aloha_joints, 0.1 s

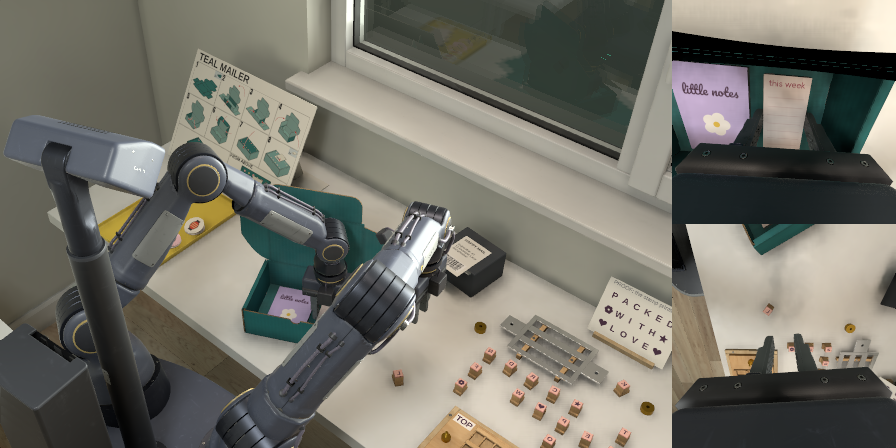R joints 13 21 19 93 -28 71 -75, 464 -259 183, 0 0 -100, 100 1 0, 26. L joints -30 58 0 84 -22 51 66, 477 -43 17, 0 0 -100, 35 -94 0, 54. Torso joints 405. Base. Camera -485 -746 1343, 61 44 -66, 58 -81 0
[-0.521, 1.004, -0.007, 1.472, -0.388, 0.882, 1.158, 0.49, 0.229, 0.362, 0.333, 1.629, -0.493, 1.238, -1.316, 0.24, 0.405, 0.000, 0.000, 0.000]

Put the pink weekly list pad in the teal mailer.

[-0.520, 1.002, -0.008, 1.474, -0.389, 0.883, 1.157, 0.63, 0.229, 0.362, 0.333, 1.629, -0.493, 1.238, -1.316, 0.24, 0.405, 0.000, 0.000, 0.000]
